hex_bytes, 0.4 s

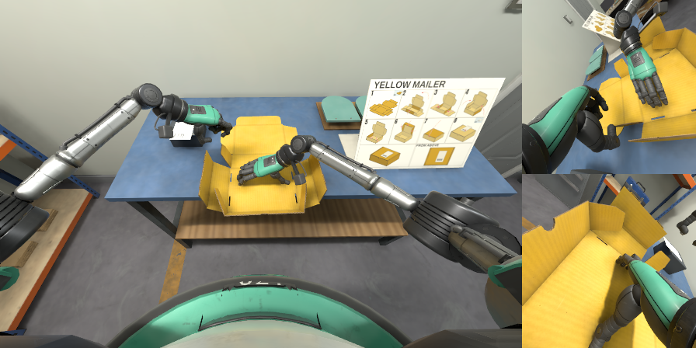R 10 568 355, -3 100 2, -100 -3 -1, 96, tips 15 -38 104, 21 130 107, 4 131 107, -12 131 105, -31 125 84. L -139 427 439, 11 99 13, -93 15 -34, 18, tips 17 -23 107, 17 -68 108, 6 -44 74, -10 -40 66, -21 -39 60. Base. Head -1 52. Camera 564, 0 82 58, 100 0 0

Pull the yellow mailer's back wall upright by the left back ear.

8008008008008008000008008008008008008007F37FE80D80080080080080080076A72E91072A62095EDEC7FE7D17E98078387EA7FE7FE7E88017FC7F27FB7FD7EF800800800800800
